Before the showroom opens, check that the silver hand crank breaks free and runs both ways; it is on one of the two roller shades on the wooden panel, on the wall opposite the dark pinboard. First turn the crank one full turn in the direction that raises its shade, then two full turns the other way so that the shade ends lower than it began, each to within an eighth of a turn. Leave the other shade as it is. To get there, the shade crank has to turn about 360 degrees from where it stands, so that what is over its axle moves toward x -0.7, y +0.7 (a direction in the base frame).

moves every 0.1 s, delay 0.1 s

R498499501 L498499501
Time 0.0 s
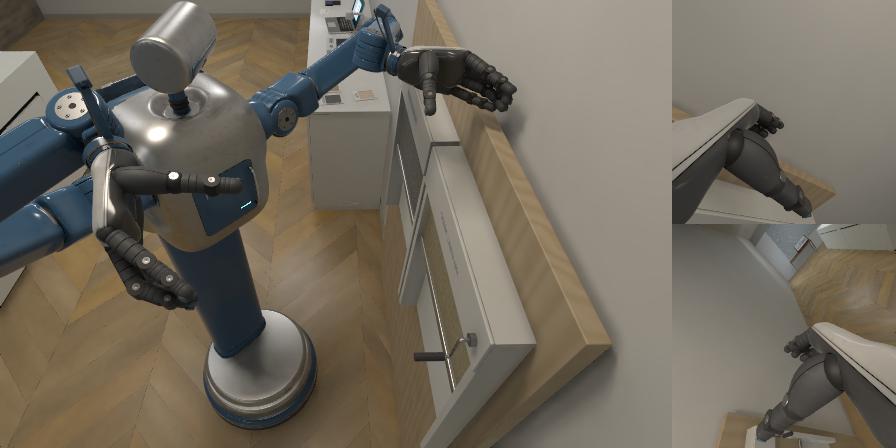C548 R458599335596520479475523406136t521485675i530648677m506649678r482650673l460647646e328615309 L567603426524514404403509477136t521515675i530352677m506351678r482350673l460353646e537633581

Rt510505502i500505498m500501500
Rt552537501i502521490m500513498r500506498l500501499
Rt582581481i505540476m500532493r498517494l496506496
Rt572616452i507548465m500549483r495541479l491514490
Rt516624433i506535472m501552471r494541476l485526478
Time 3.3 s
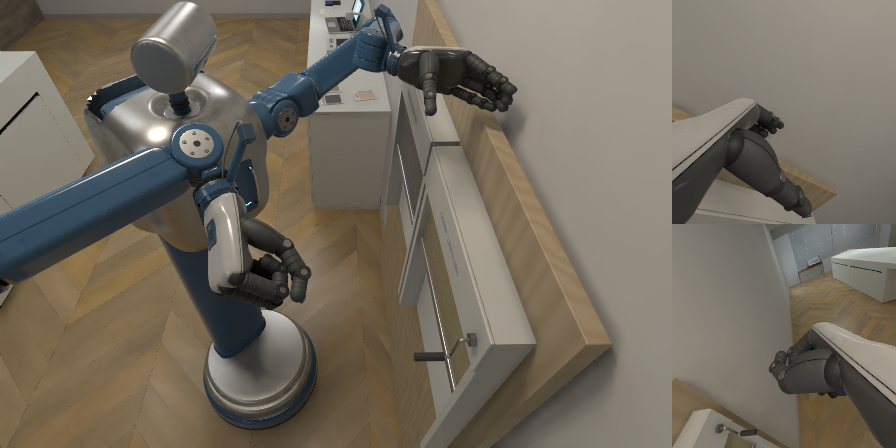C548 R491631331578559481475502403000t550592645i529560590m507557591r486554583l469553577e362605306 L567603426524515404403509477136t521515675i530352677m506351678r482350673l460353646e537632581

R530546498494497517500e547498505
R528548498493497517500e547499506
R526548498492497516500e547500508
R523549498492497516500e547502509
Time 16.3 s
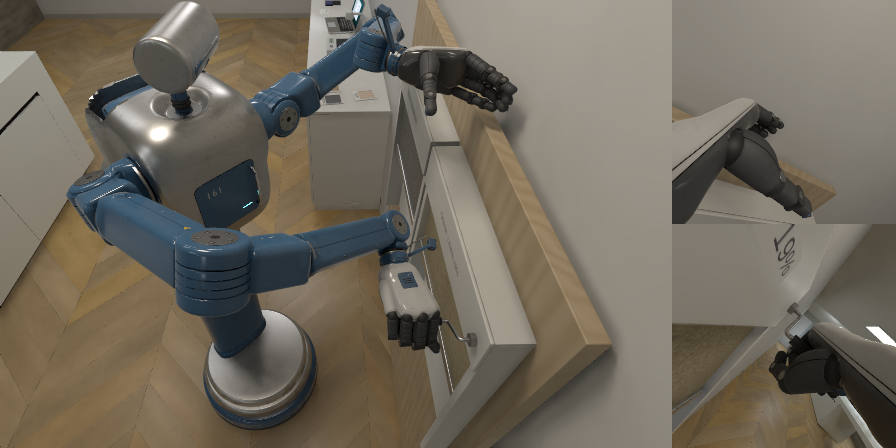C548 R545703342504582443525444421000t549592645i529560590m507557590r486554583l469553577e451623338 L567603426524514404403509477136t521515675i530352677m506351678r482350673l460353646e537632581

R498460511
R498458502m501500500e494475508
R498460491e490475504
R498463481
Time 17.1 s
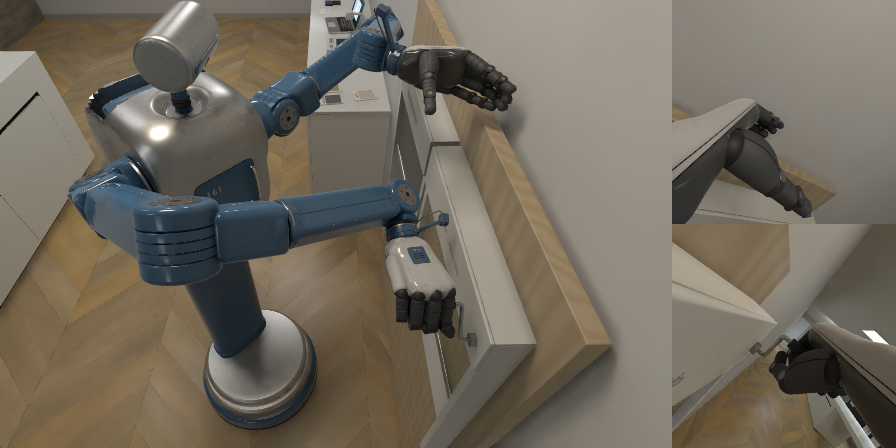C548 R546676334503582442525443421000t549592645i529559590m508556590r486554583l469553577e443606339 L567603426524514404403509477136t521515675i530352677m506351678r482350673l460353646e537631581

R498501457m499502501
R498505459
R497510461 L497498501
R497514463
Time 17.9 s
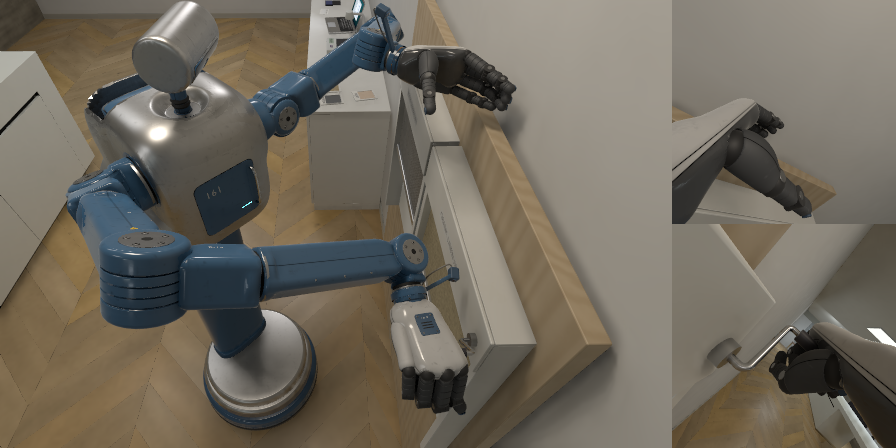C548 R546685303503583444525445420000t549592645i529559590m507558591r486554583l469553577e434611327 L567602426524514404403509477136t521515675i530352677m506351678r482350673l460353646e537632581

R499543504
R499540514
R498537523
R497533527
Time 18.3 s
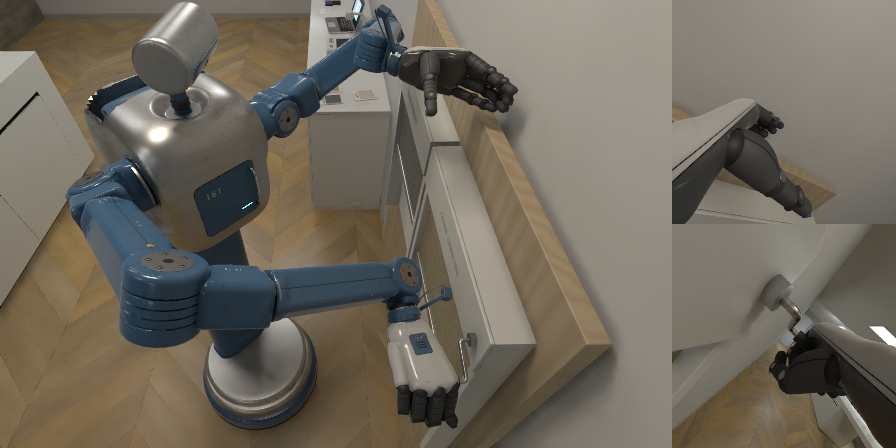C548 R546702305503583444525445420000t549592645i529559590m507558591r486554583l469553577e437620326 L568603426524515404403509477136t521515675i530352677m506351678r482350673l460353646e537633581

R496526532 L496498501
R496519535
R497510536
R497504532
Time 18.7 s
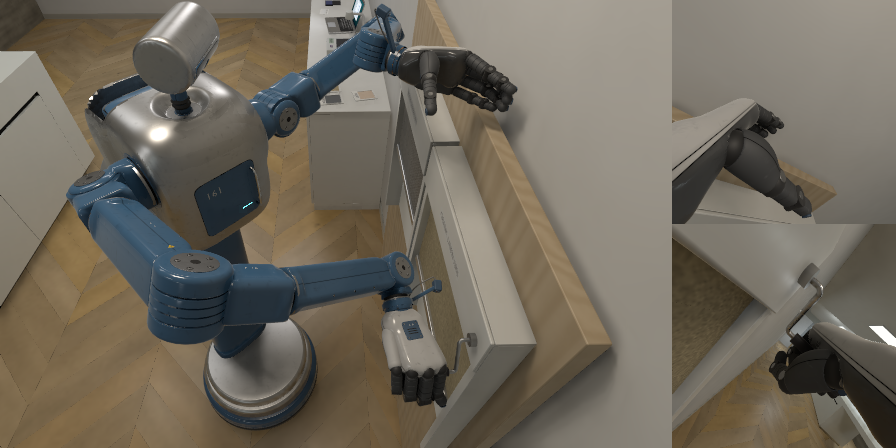C548 R545712318504582443525444421000t549592645i529559590m507558591r486554583l469553577e444626329 L567603426524514404403509477136t521515675i530352677m506351678r482350673l460353646e537632581

R498500524e513508510
R498499515i500501500
R498499507i500501500m501500499
Ri500499500
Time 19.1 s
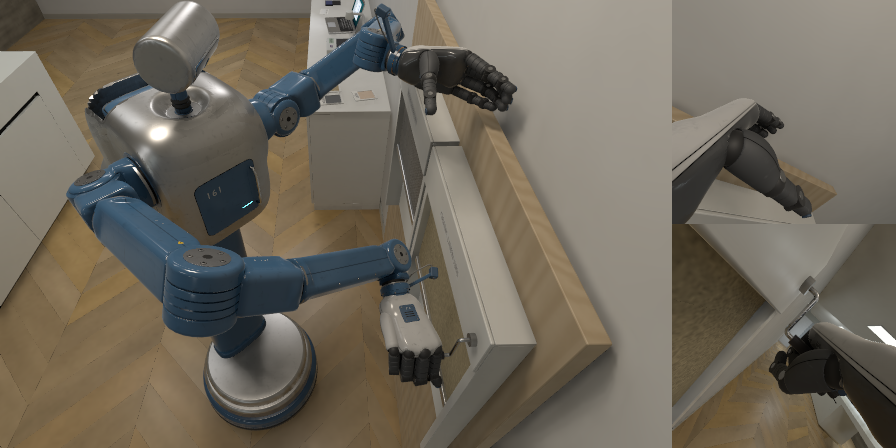C548 R545713326504582443525444421000t549592645i529560590m507557591r486554583l469553577e448628332 L567603426524514404403509477136t521515675i530352677m506351678r482350673l460353646e537632581

Ri500499500
hold
hold
R494499500m499500500
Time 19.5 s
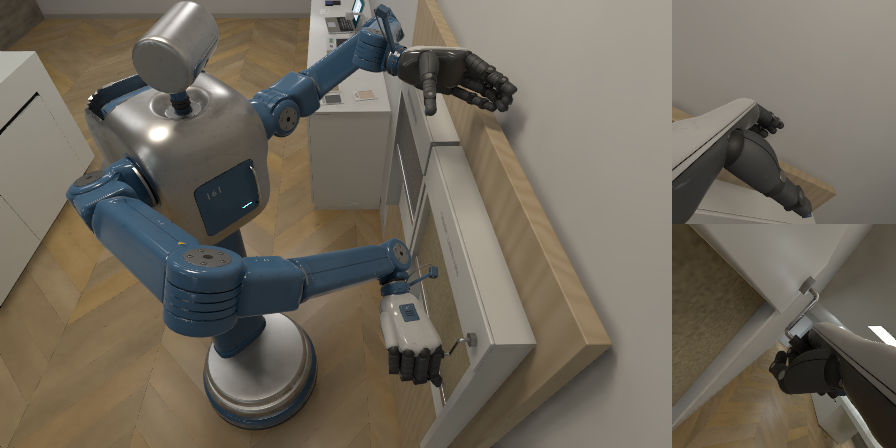C548 R545713326504582443525444421000t549592645i529560590m508557590r486554583l469553577e448627333 L567603426524514404403509477136t521515675i530352677m506351678r482350673l460353646e537632581

R488500500
R477500499
R466500499
R457499498
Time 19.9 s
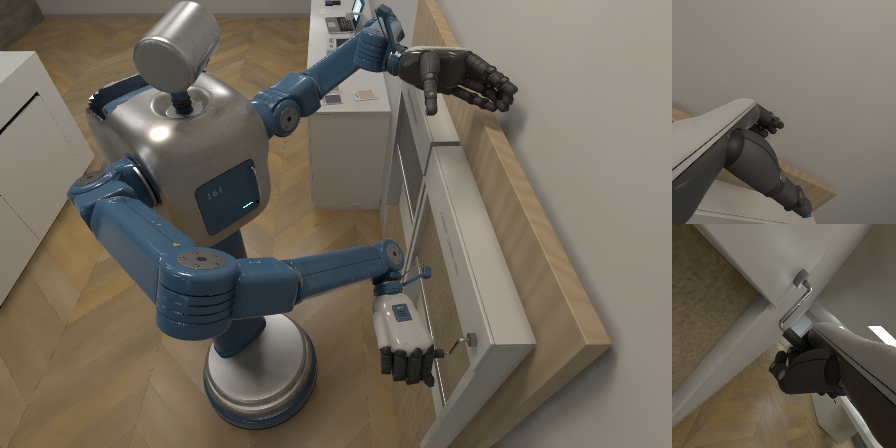C548 R540713326504582443525444421000t549592645i529560590m507557590r486554583l469553577e446626331 L568603426524514404403509477136t521515675i530352677m506351678r482350673l460353646e537632581

R452499498i500499499
R451500498
R451499499
R452500499i500501500e483482495
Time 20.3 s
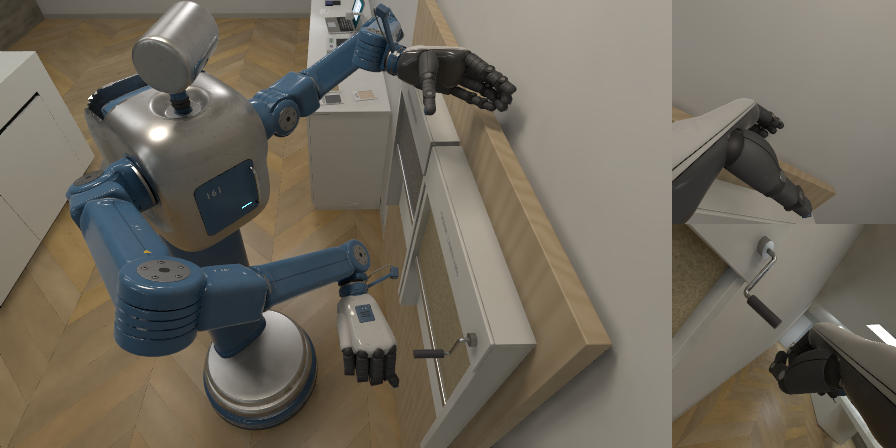C548 R521713326505582443525444421000t549592645i529559590m507557590r486554583l469553577e436623323 L567602426524514404403509477136t521515675i530352677m506351678r482350673l460353646e537632581

R454500499i500501500e485480498
R465499499
R477498499i500499500
R488499499
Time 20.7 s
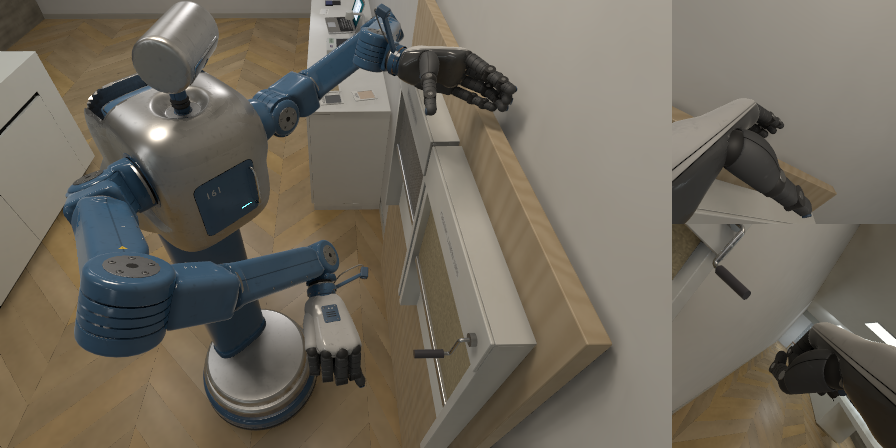C548 R505713326505582443525443421000t549592645i529560590m507557590r486554583l469553577e427616320 L567603426524514404403509477136t521515675i530352677m506351678r482350673l460353646e537632581

hold
hold
hold
Ri500499501
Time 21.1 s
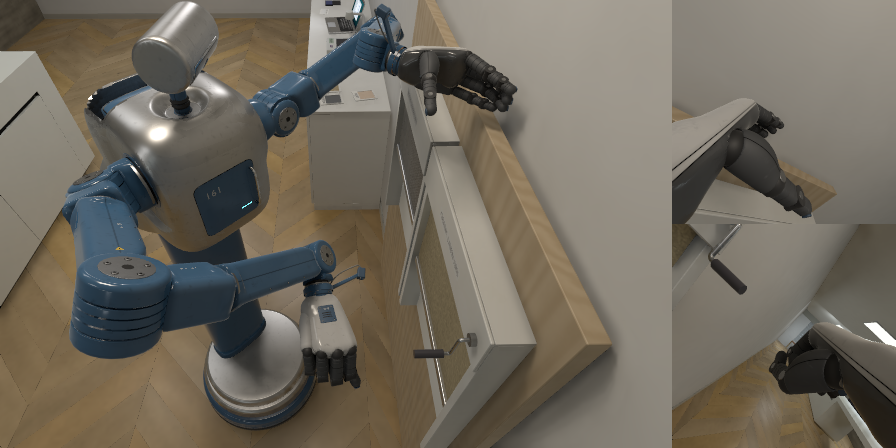C548 R503713326504582443525444421000t549592645i529560590m507557590r486554583l469553577e426616319 L567603426524514404403509477136t521515675i530352677m506351678r482350673l460353646e537632581

Rt499493508i499492517m500498507r500499501
Rt497468525i500499555m500499531r500495517l501497505
Rt491430534i502540584m499536574r498511562l502497538
Rt477412523i506590571m499582578r494564587l497528571
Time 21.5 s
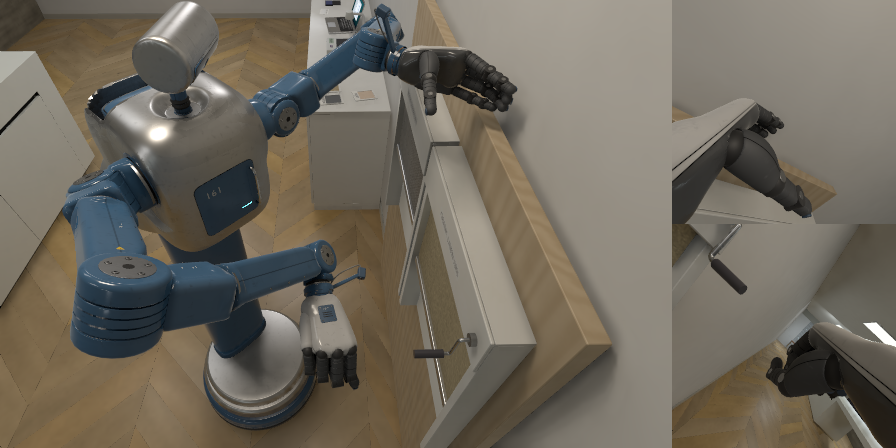C548 R503713326503582443525444421000t550572662i528550624m507554610r486549593l469551580e426616319 L567603426524514404403509477136t521515675i530352677m506351678r482350673l460353646e537632581

Rt481424506i501583535m499580553r495597568l488581566
Rt482456495i499550501m499552514r496576529l488589534
Rt491483496i497518496m500525500r503534501l495565499
Rt493495498m500515499r502515498l501523492
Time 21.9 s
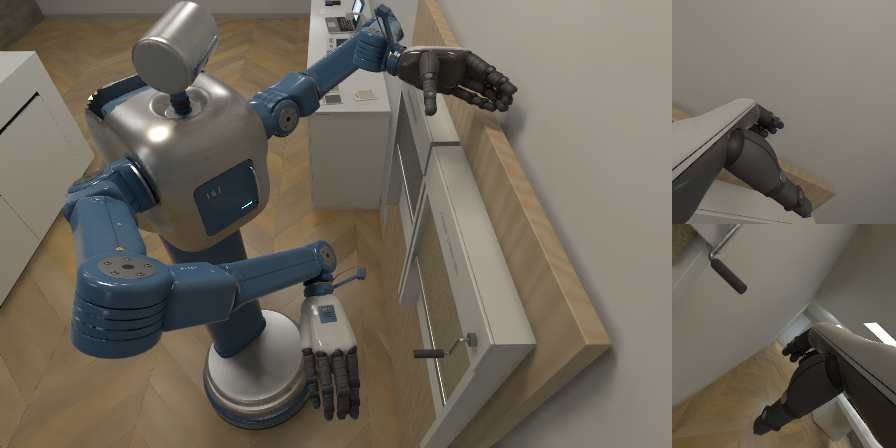C548 R503713325503582443525444421130t526487676i530641679m506637678r481638675l459630654e426616319 L567603426524514404403509477136t521515675i530352677m506351678r482350673l460353646e537632581

Rr501511498l502511494
hold
hold
hold
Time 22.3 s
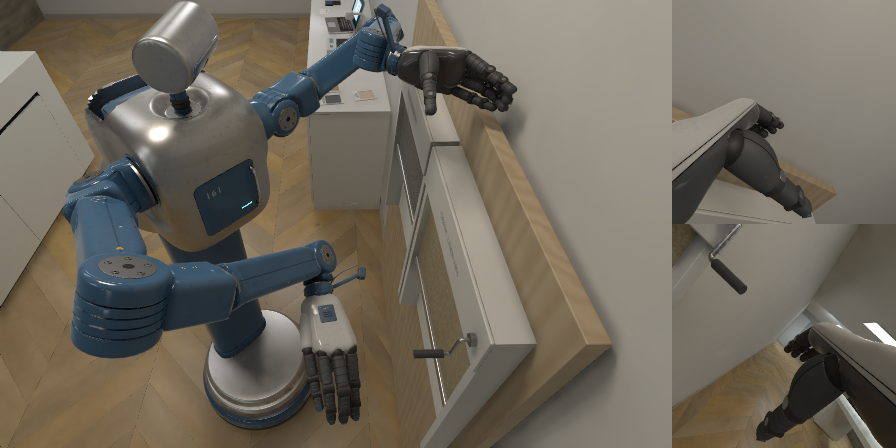C548 R503713326503582443525444421136t521484675i530648677m506649678r482649673l461643648e426616320 L567603426524514404403509477136t521515675i530352677m506351678r482350673l460353646e537632581

hold
hold
hold
hold
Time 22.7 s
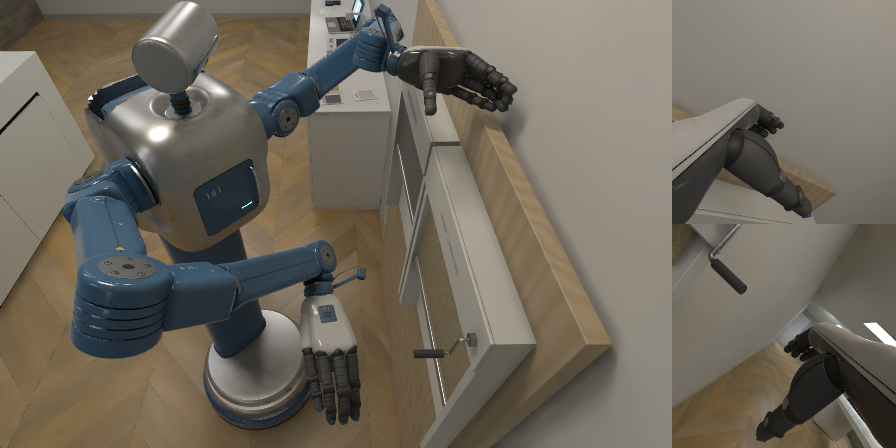C548 R503713326503582443525444421136t521484675i530648677m506649678r482650672l461644647e426616320 L567603426524514404403509477136t521515675i530352677m506351678r482350673l460353646e537632581

hold
hold
hold
hold
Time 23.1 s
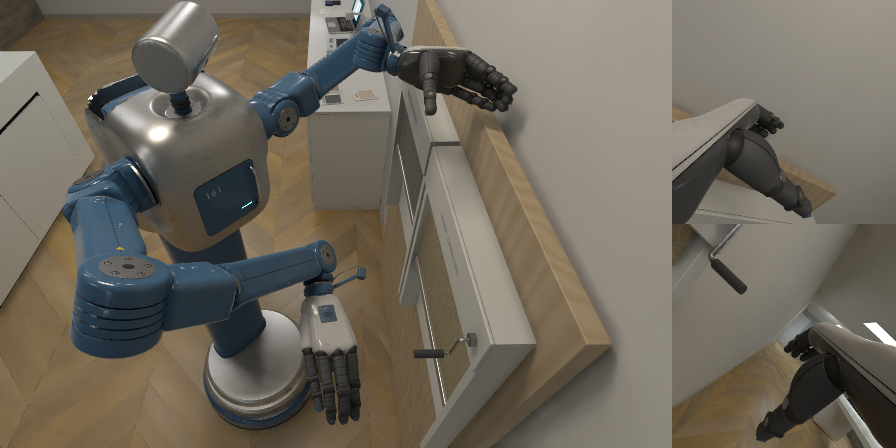C548 R503713326503582443525444421136t521484675i530648677m506649678r482650672l461644647e426616320 L567603426524514404403509477136t521515675i530352677m506351678r482350673l460353646e537632581

done
